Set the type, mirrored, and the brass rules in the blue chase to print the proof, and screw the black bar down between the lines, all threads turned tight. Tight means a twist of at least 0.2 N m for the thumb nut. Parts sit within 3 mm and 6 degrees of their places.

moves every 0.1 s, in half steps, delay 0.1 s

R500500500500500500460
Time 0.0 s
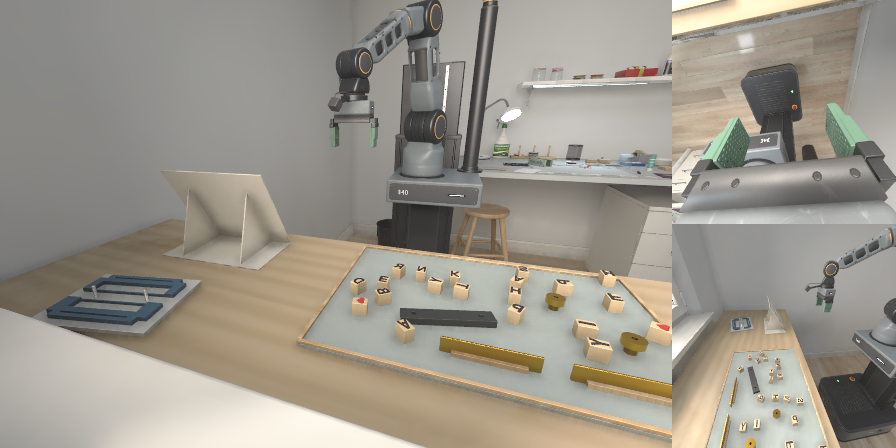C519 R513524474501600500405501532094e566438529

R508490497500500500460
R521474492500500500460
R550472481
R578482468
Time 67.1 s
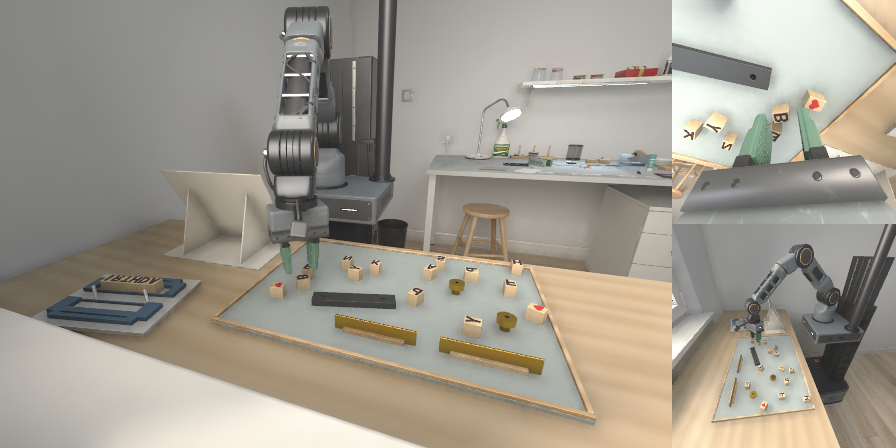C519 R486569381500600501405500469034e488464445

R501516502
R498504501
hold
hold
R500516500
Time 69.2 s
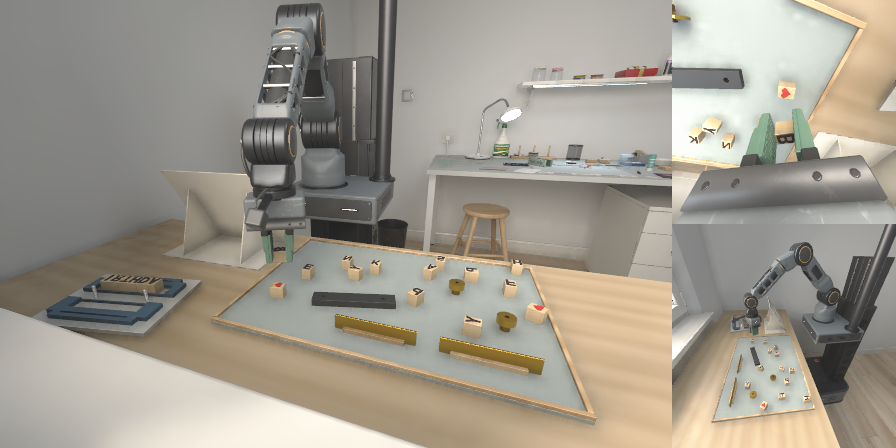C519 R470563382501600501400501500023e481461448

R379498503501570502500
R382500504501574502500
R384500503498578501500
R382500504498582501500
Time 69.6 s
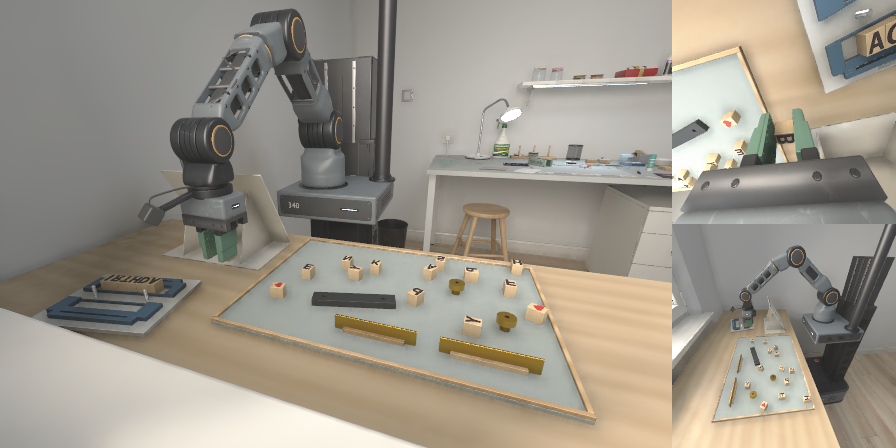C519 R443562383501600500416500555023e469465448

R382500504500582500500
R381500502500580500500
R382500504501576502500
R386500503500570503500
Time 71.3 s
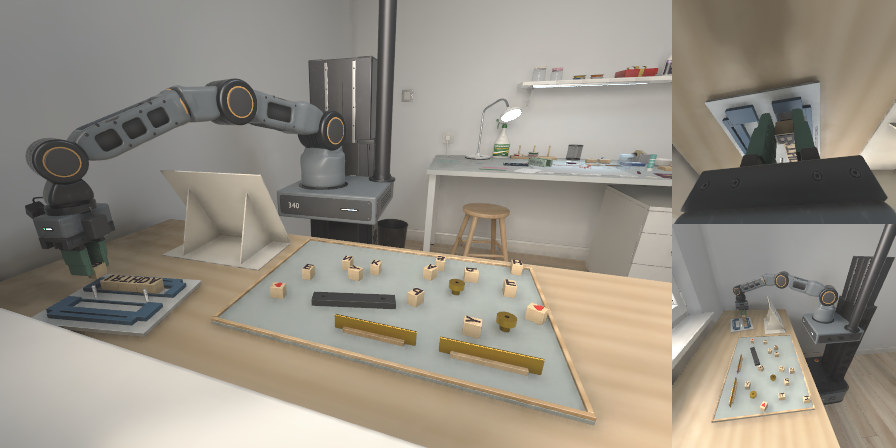C519 R388570385501600501514499599023e441497446

R502530499
R500516500
R501510502
R501508502
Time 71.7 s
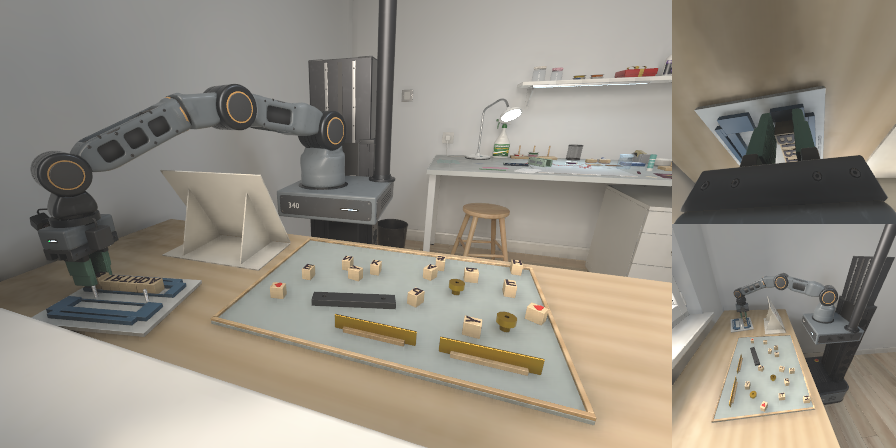C519 R389575385501600500514500599023e441499446

hold
hold
R500500500
hold
R500500500500500500510
R500500500500500500505
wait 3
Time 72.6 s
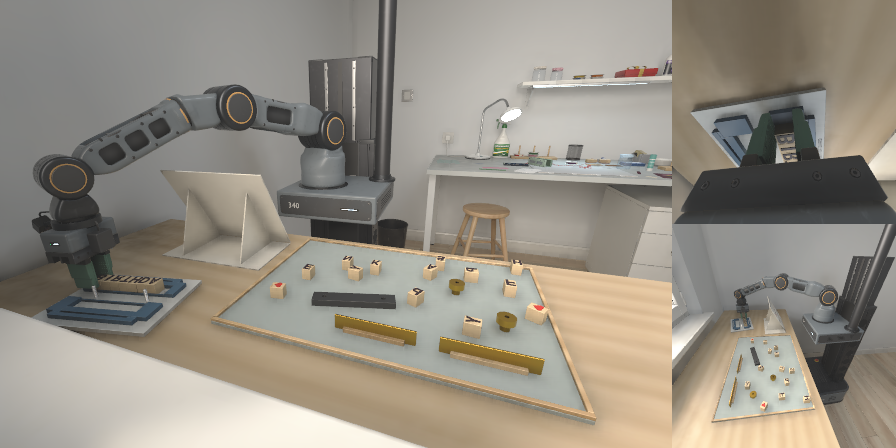C519 R389576385501600500514500599023e441499446

hold
hold
hold
R500496500
R500478500
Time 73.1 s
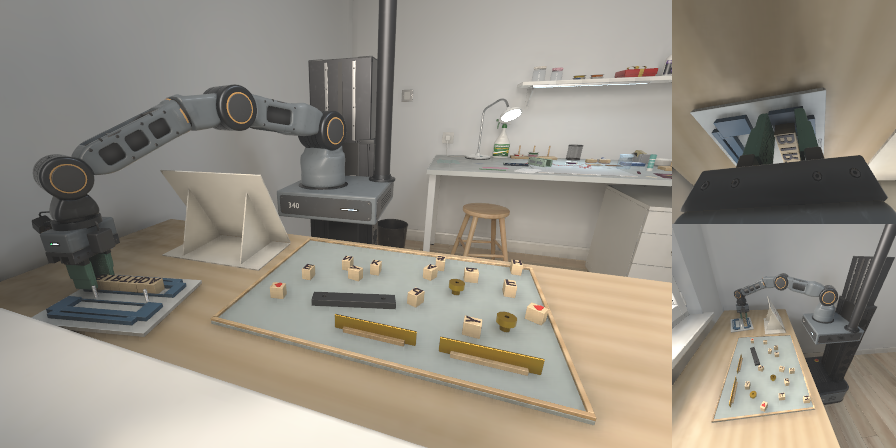C519 R389576385501600500514500599028e441499446

R506456498498498501510
R534444493500492503500
R566444485500488503500
R595464478501484504500
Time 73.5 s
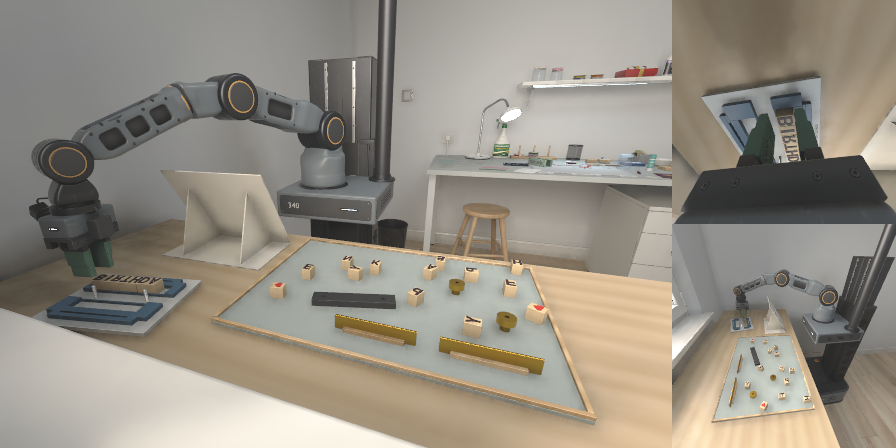C519 R394567384500600500510500599028e446487447

R613486475502480503500
R621498472501476504500
R622500474499474506500
R622500474499474506500
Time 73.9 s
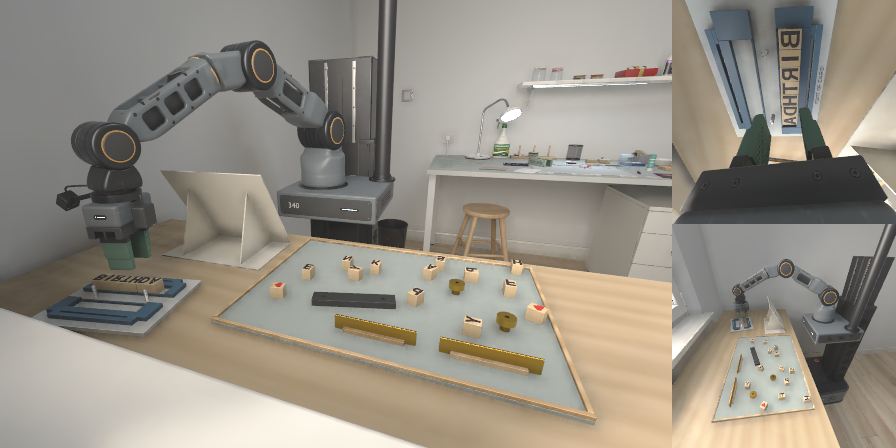C519 R419563378496600499494500600038e459475445

R621500472502472506500
R622500471499470506500
R622500471497470507500
R622498471497468507500
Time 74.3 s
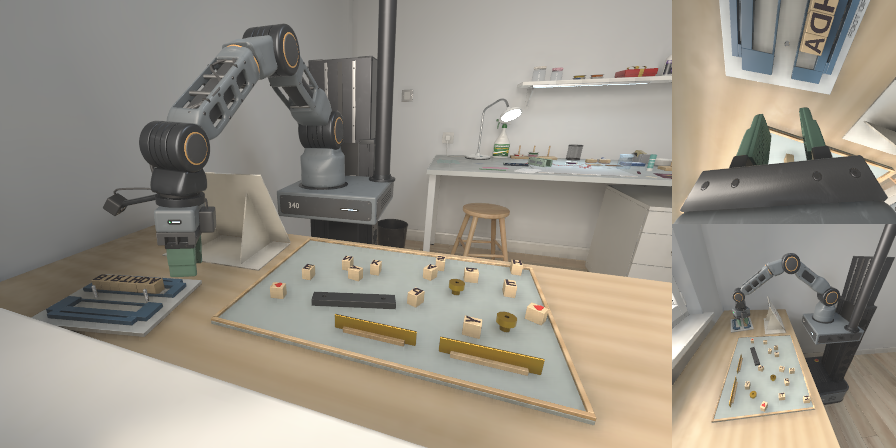C519 R445563372491600498472500596038e473470442

R621500472499468506500
R621500472496468505500
R621500472496468505500
R621500472496468505500
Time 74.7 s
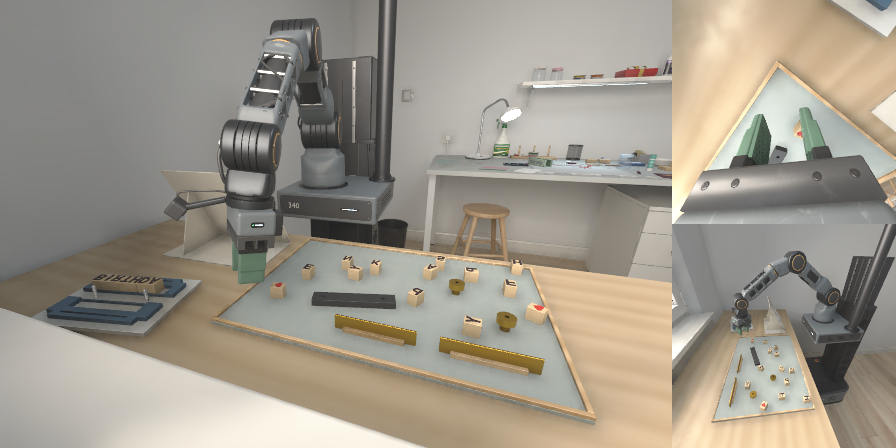C519 R472563366487599493450500586038e487469441

R621500472496468505500
R622500471495470504500
R624500470495470504500
R619500471495472504500
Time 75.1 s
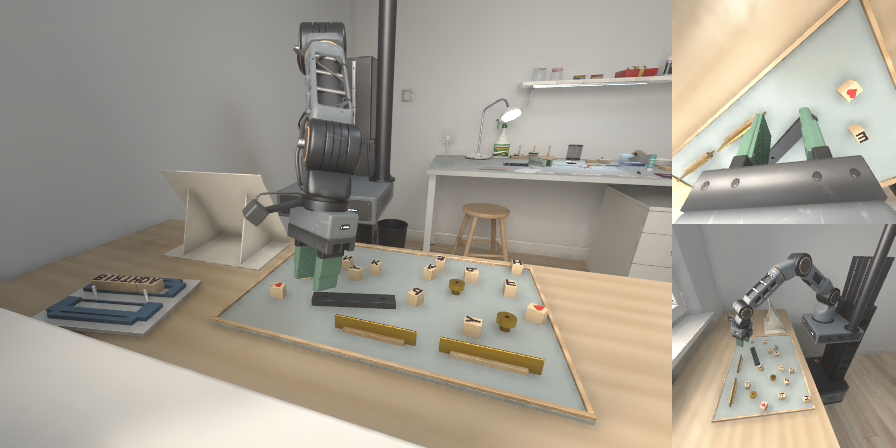C519 R499563359486598487430499572038e500473439

R619500474495472504500
R621500472495474504500
R616500473495478504500
R605502474496482501500
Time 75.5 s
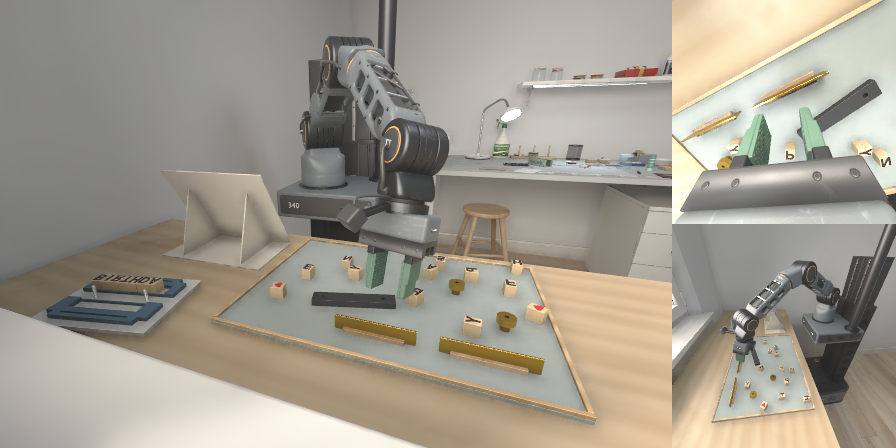C519 R523563353486597481418499558038e510480437

R592504478496486501500
R574514483497488500500
R555522487497490500500
R531526492
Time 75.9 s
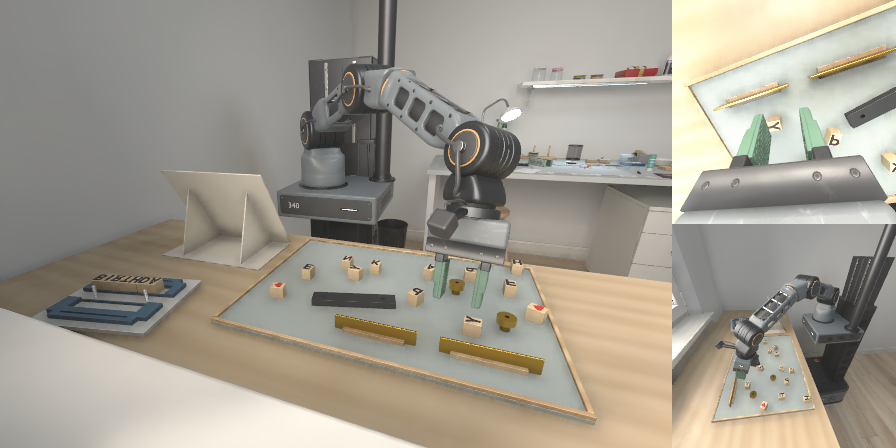C519 R545566348487596477412499547038e521496435

R512526496500498500500
R502516499
hold
hold
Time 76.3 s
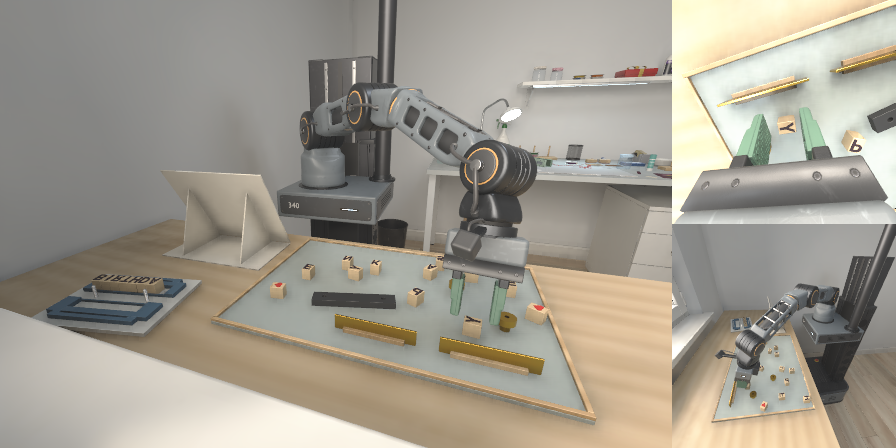C519 R548570347487596477411499545038e522500434

hold
R499518498
R499532498
R499530498
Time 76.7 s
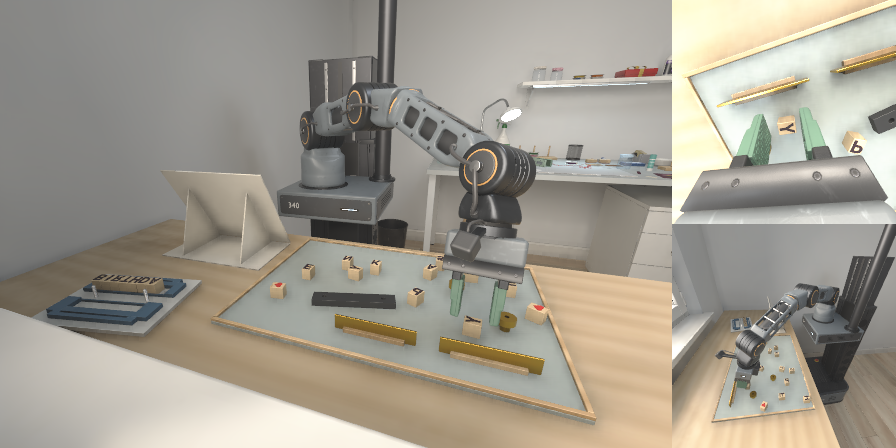C519 R548571347487596476411500545038e522501434

R500516500497498500462
hold
R500502500500500500500
hold
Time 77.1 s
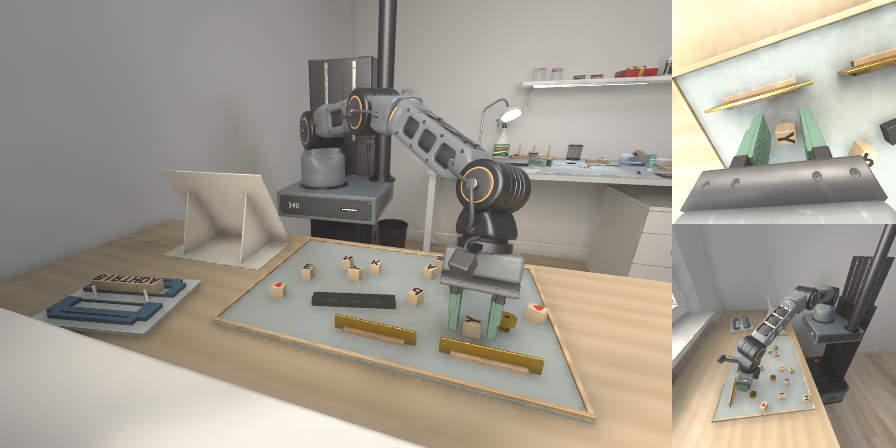C519 R548576347488596475411500545037e522503434

hold
hold
R500496500
R500478500
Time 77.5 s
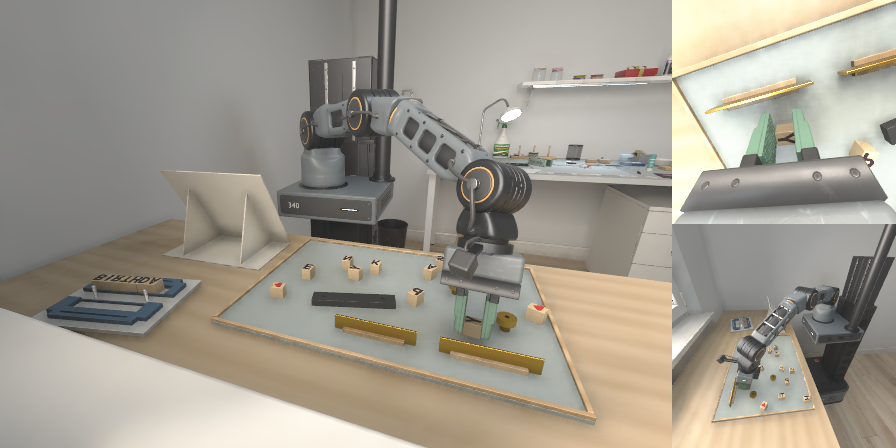C519 R548576347488596476411500545023e522503434

R497456502500498500500
R477440506500490500500
R454436511500482500500
R421456520500472500500
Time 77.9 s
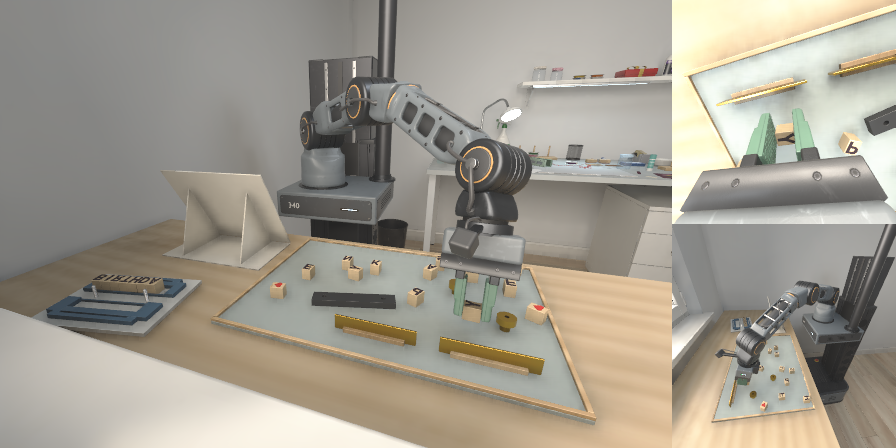C519 R544566348489596475408500540023e518489436

R397482525500462500500
R387494527503456500500
R385498529503452500500
R386500530501446502500
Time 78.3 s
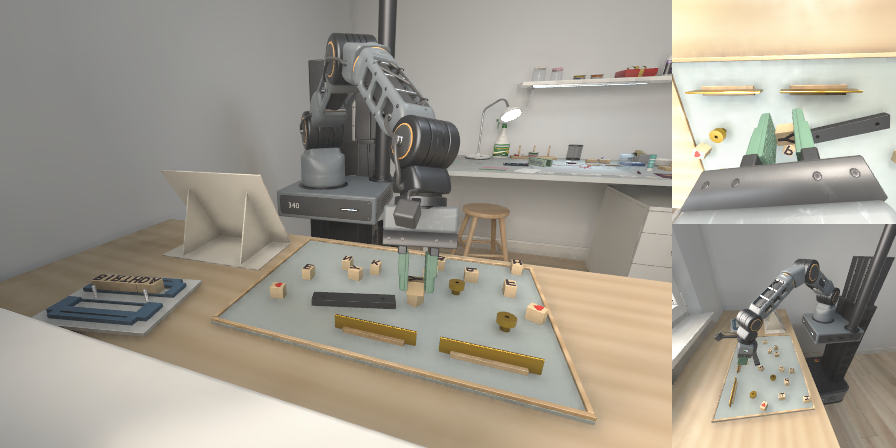C519 R522561353497596473401500511023e504472440

R383500530501442502500
R388500529500442500500
R386500530500440500500
R386500530501438502500
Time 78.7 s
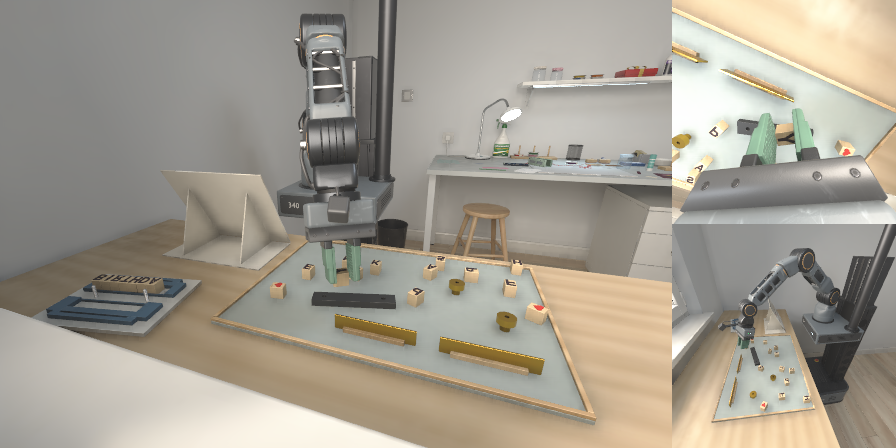C519 R497561360509596474405501468023e490465444

R386500530501438502500
R386502530500438500500
R386500530500440500500
R385500531501442502500
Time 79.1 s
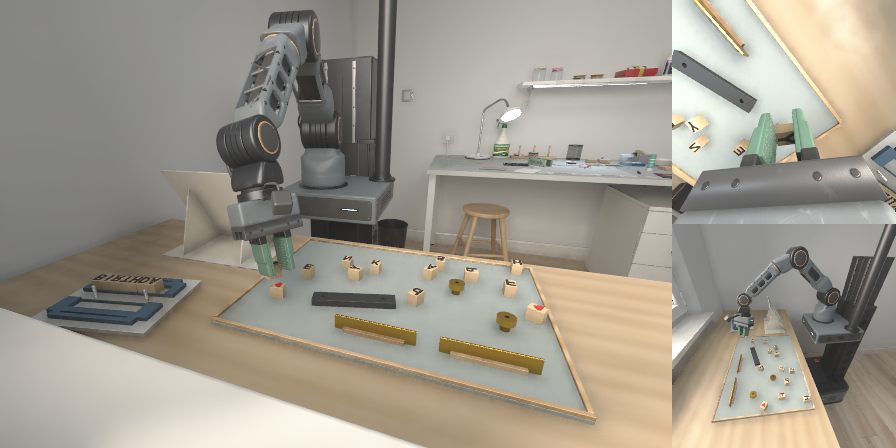C519 R472561367521596481430501429023e475466445

R386500530500446503500
R388500529498450501500
R392502528500454500500
R403504526501462502500
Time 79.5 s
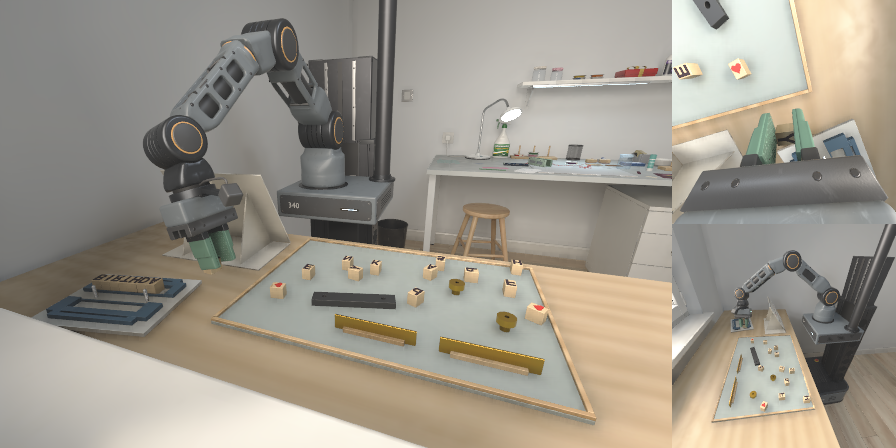C519 R450561373526596489459500409023e465469446

R415506522501472502500
R434516518500480500500
R452526512500484500500
R473530507
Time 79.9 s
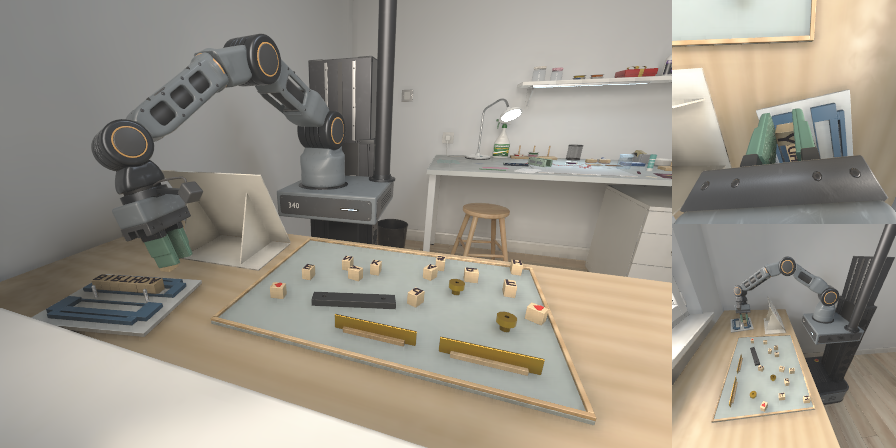C519 R430564379528596496483501402023e454478445

R492526503498496501500
R500514500
hold
hold
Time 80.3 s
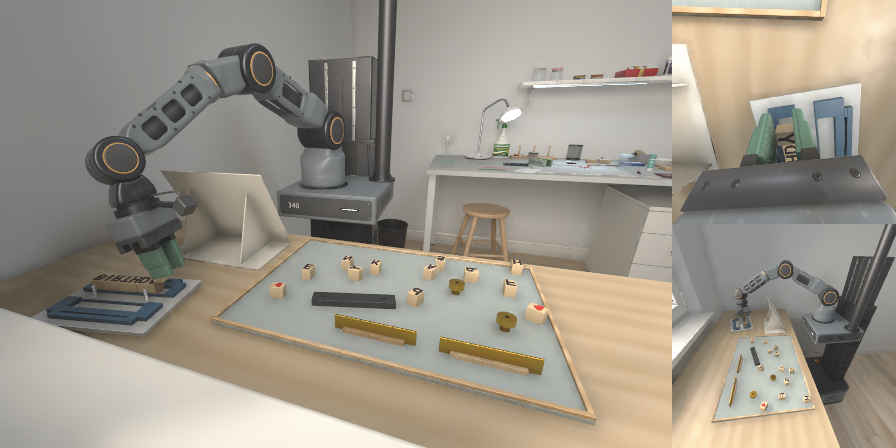C519 R428568379528596496486500401023e453480445

hold
R498516501503500500500
R497532500
R497528500
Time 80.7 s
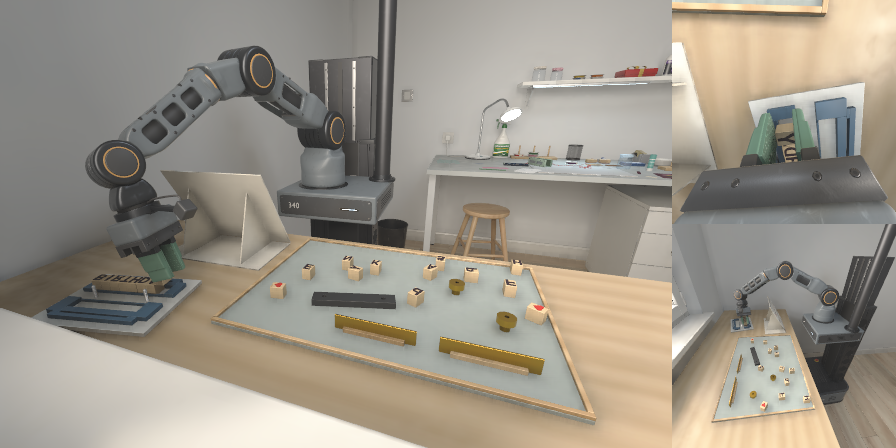C519 R427572379528596497486501401023e453483444

R500514503
R500508503
R500508500
R500506500
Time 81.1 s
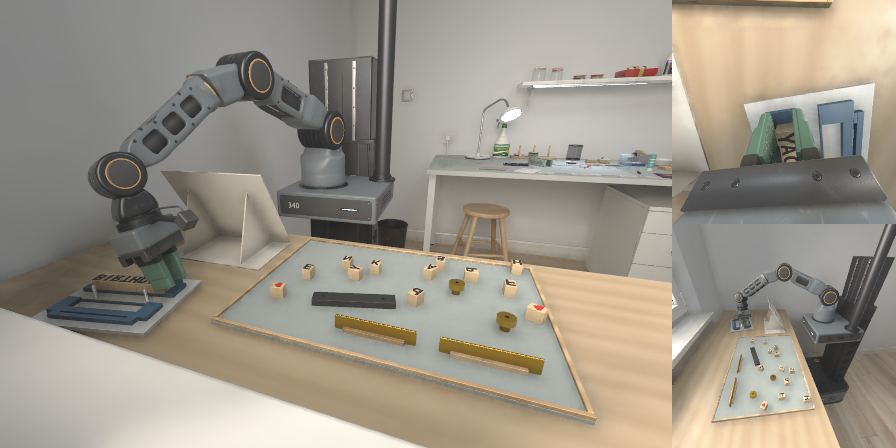C519 R427574380528596497486501401023e452484443

hold
hold
R500500500500500500510
R500500500500500500505
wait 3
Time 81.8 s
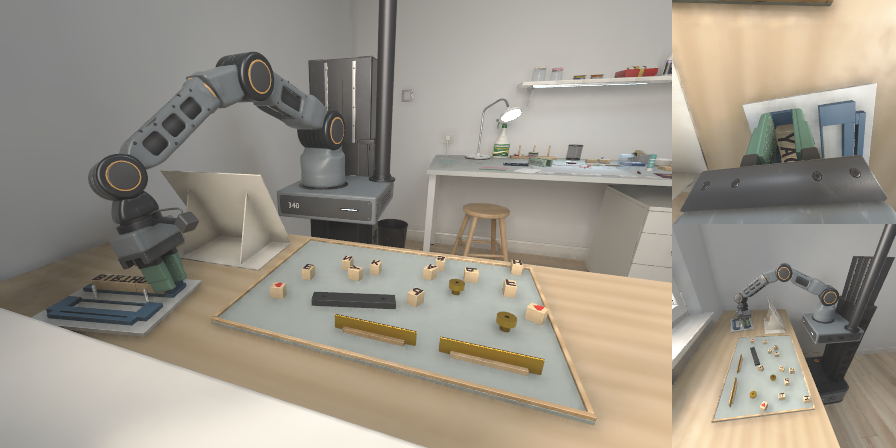C519 R427575380528596497486501401028e452484443

hold
R500496500
R500478500
R506456498501500502512
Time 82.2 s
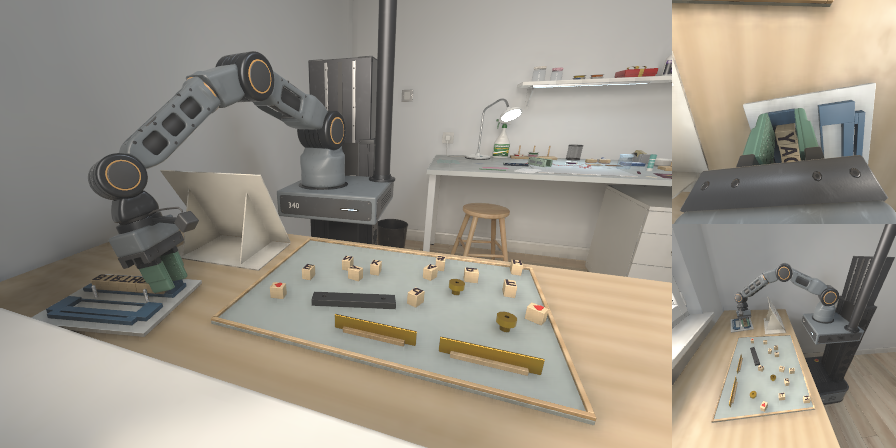C519 R427574380528596497486501401028e452484443

R534442495501496504500
R567442491500490507500
R596466485498488511500
R613488483497486512500
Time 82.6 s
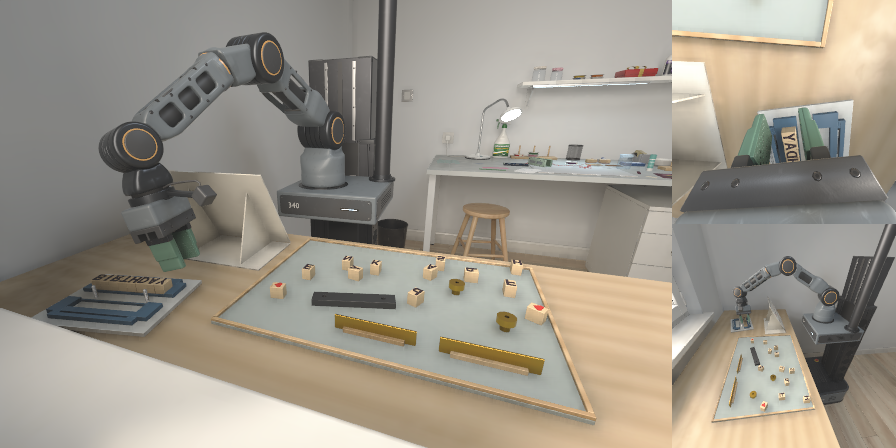C519 R441562377522598498492500400040e462472445

R619498484497482512500
R622500484496482515500
R623502483494480516500
R622500481494480516500
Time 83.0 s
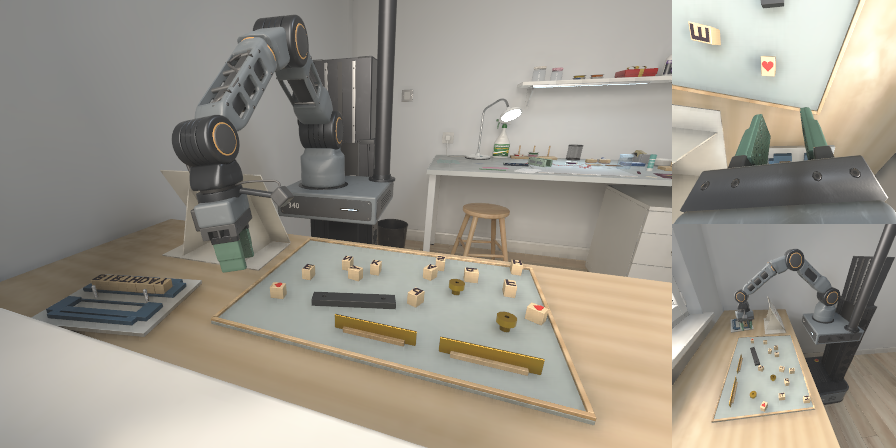C519 R467562374511599497506497400040e477466444

R622500481494480516500
R620500482493478517500
R622500481491476519500
R624500480490478517500
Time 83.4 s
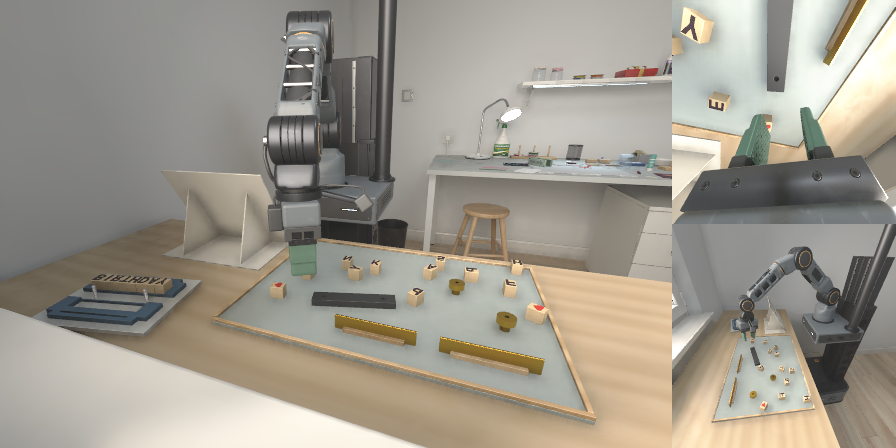C519 R494562369497600493523493403040e493465444

R622500481490478517500
R622498478490478517500
R621500480489478515500
R622500481488478514500
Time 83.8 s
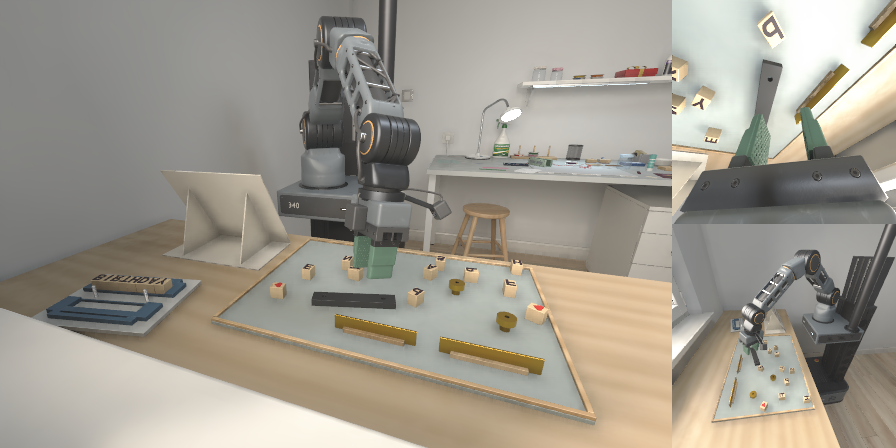C519 R518562365487598485538491408040e504468443

R622498481487480512500
R624498480487480512500
R622500478488482511500
R618500479490484510500
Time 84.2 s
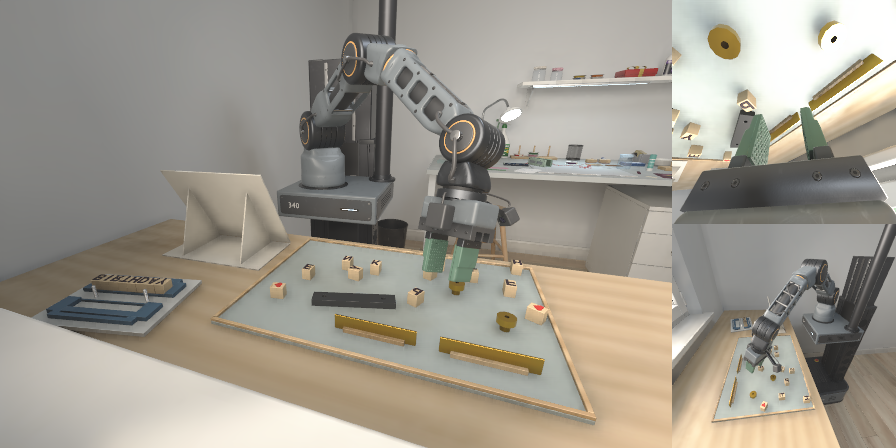C519 R548562360480594472555487417040e523480442

R609502483490486507500
R594504487492488506500
R575512488494492505500
R556522489495494504500
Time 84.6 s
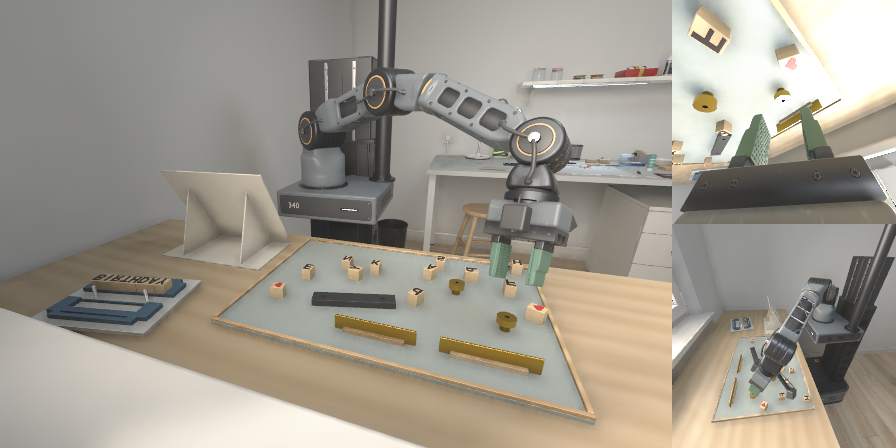C519 R569563357478591465562486423040e534497442

R534528493
R512526496497498500500
R502516499
hold
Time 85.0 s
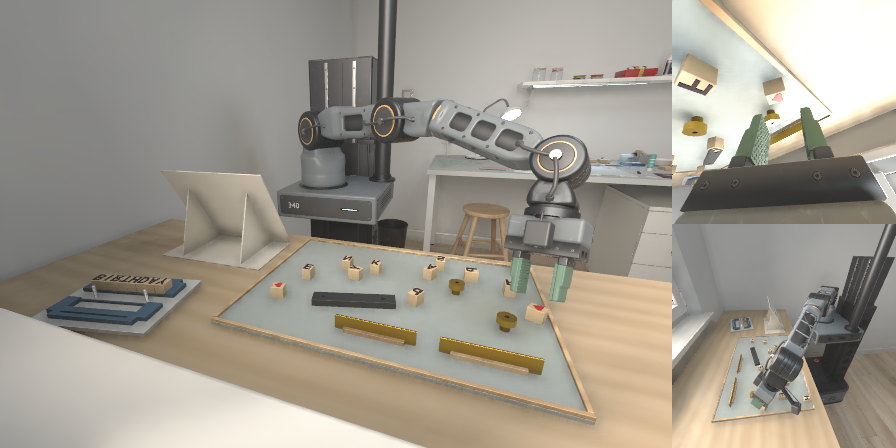C519 R574568356478590464564485425040e536507441

hold
hold
hold
R499520498
R499540498
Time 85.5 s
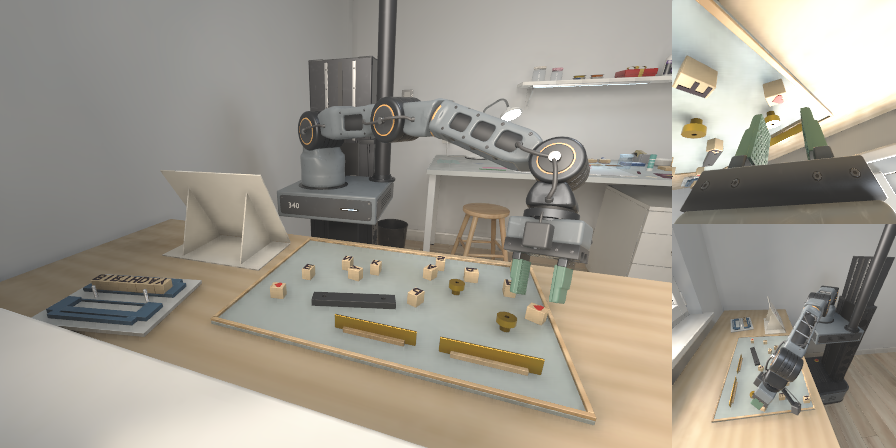C519 R574570356478590463564485425040e536508441

R500538500502500499500
R500518500502500499460
R500506500500500500500
hold
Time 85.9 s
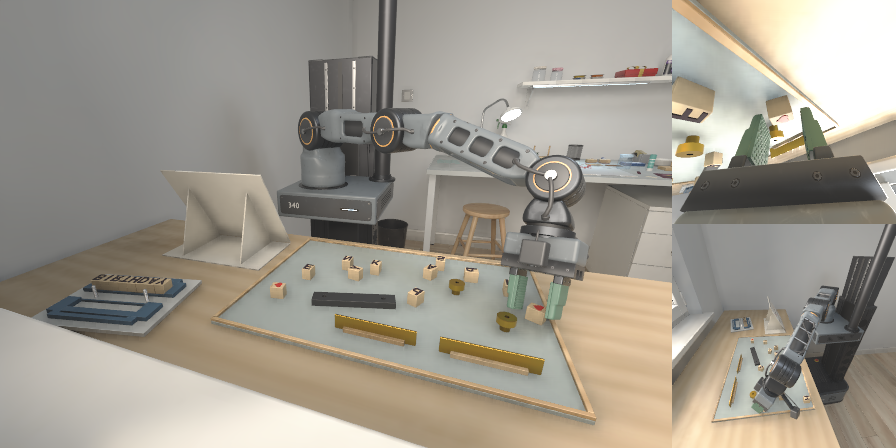C519 R574575355478591464564485424040e536513441

hold
hold
hold
R500498500
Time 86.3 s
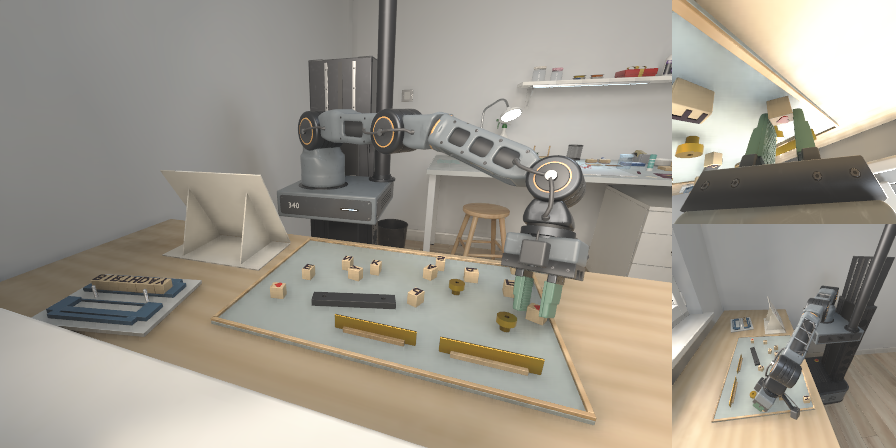C519 R574575355478591464564485425024e536513441

R500478500
R494456499
R474438501500502500500
R446436504500506500500
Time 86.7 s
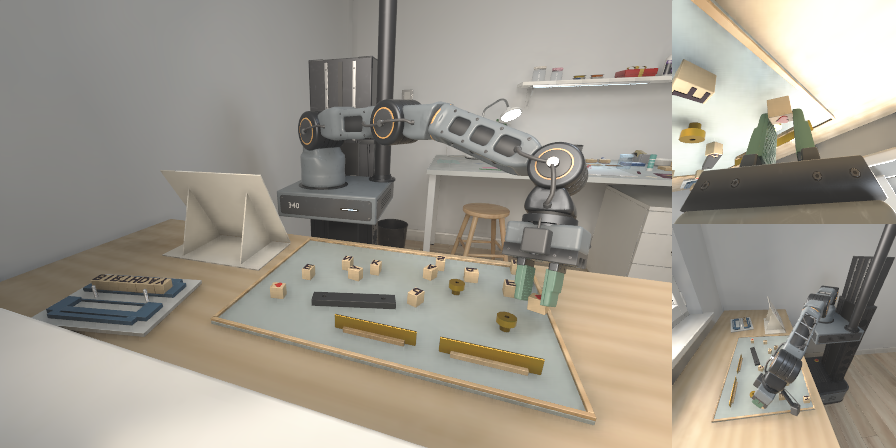C519 R573569355478591464564485424023e536508441

R413456506501510502500
R387482507504512502500
R377496510504512502500
R375498511501514502500
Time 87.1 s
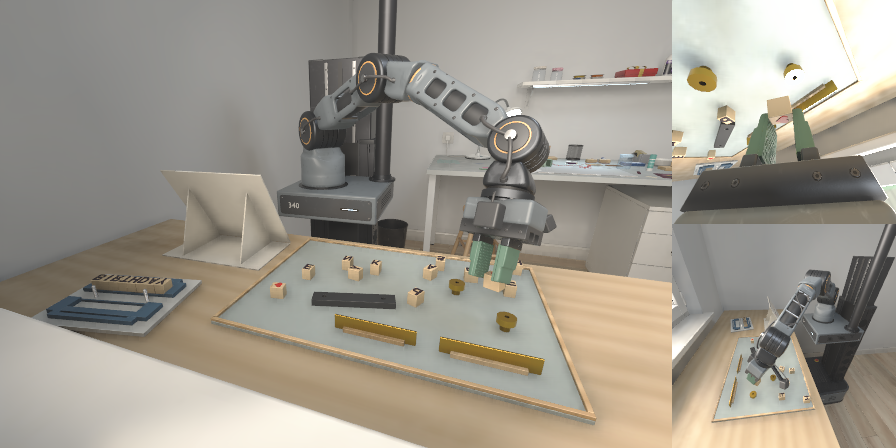C519 R549561357474591467557487419023e525481442

R375500511502516503500
R375502508504516502500
R375500508504518502500
R375500508504518502500
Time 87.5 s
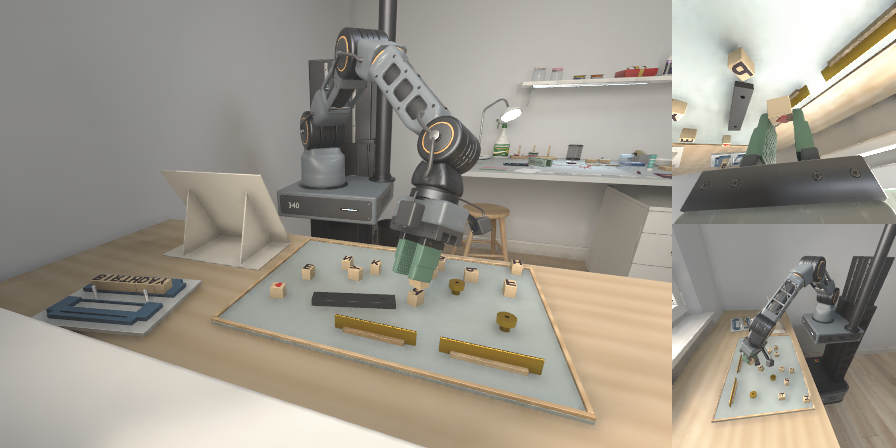C519 R521561360470591472547489412023e512472443

R377500510504518502500
R377500510504518502500
R374498510502520503500
R377500510502520503500
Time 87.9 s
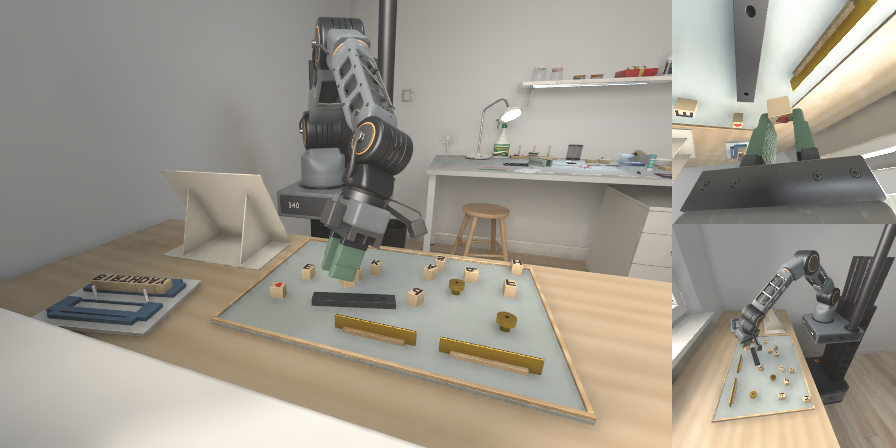C519 R494561362465591479534491406023e500468442

R378500509504520502500
R377500510504520502500
R377500510503520500500
R377500510503520500500
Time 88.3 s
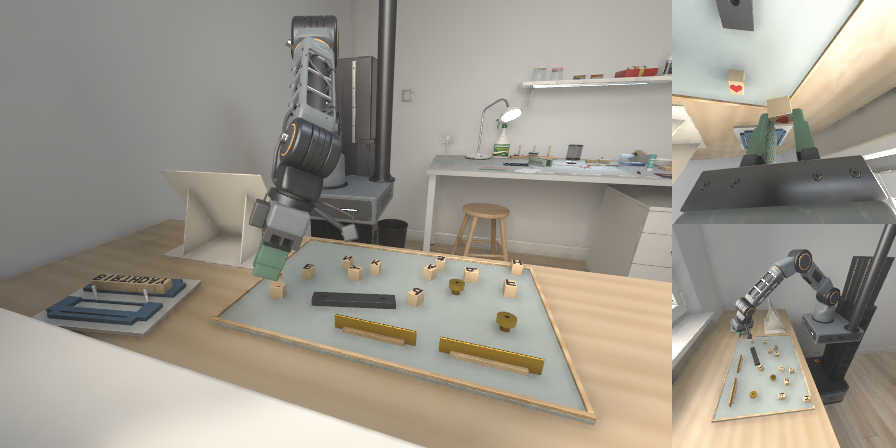C519 R466561364462592487519494402023e488468442

R377498510504518502500
R375500508504518502500
R375500508503518500500
R377500510503518500500
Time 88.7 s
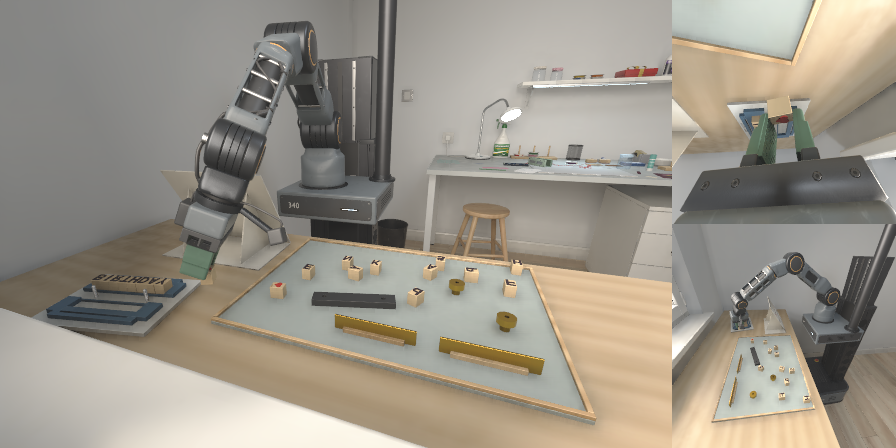C519 R439561367460592495505497400023e476472440

R377498510504516502500
R377500510504514502500
R381500509501514502500
R385500509501512502500
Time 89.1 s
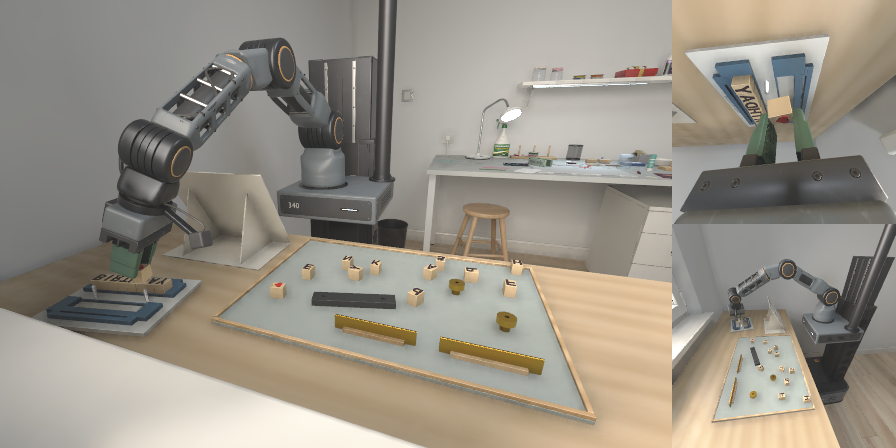C519 R412561369460592502494499400023e463481439

R396502506501510502500
R406506506500508500500
R427514505500506500500
R448524503501504502500
